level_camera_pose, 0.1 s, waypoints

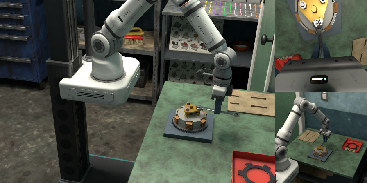R 321 784 1254, -1 100 1, 35 -1 93, 13. Base. Camera 890, 0 49 87, 100 -1 0
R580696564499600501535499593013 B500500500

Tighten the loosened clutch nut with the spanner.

R577696557500600501568500573000 B499500500
